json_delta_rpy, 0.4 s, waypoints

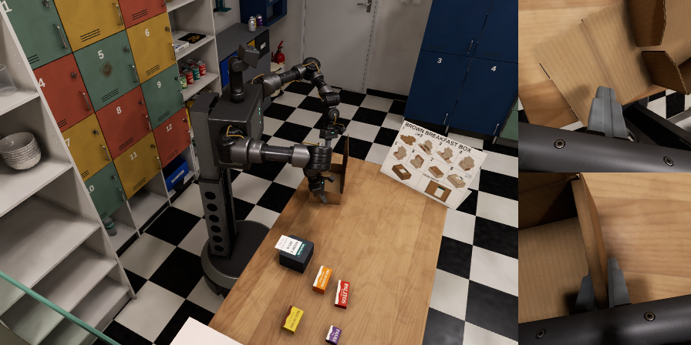R 491 -104 26, 40 0 -92, 1 -100 1, 9. L 479 245 71, 0 -42 -91, -60 -73 33, 0. Base. Camera 474 -1444 1305, -18 75 -64, 98 20 -3

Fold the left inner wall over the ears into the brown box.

{"right": {"position": {"x": -0.5, "y": -0.5, "z": -1.9}, "rotation": {"roll": -0.2, "pitch": 0.8, "yaw": -0.1}, "grip": 0.04}, "left": {"position": {"x": 17.4, "y": 53.7, "z": 9.4}, "rotation": {"roll": -5.1, "pitch": 10.8, "yaw": 31.3}}}
